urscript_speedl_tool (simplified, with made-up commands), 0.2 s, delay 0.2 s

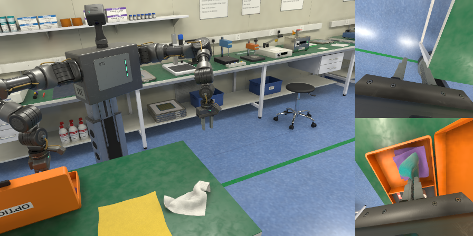R -571 644 815, 0 100 0, 37 0 -93, 4. L 123 645 1205, 0 100 0, -93 0 -38, 35. Base. Camera 777, -3 43 90, 100 6 0

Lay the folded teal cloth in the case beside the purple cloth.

right: speedl(in_tool([-0.002, -0.085, 0.050, 0.00, 0.00, 0.00]), a=5)
right: rq_move(255)
left: speedl(in_tool([0.000, 0.000, 0.000, 0.00, 0.00, 0.00]), a=5)
left: rq_move(175)
set_base([0.000, 0.000, 0.00])
